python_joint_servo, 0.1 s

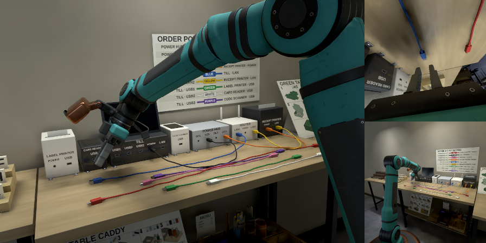R joints -21 15 95 37 64 -88, 741 390 68, -3 57 -82, -100 -6 0, 21. Camera -97 413 330, 93 -32 -19, -34 -94 -5
arm.servo_j([-0.365, 0.270, 1.651, 0.654, 1.109, -1.531])
arm.gripper.move(0.021)

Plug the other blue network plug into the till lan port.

arm.servo_j([-0.366, 0.273, 1.661, 0.658, 1.098, -1.539])
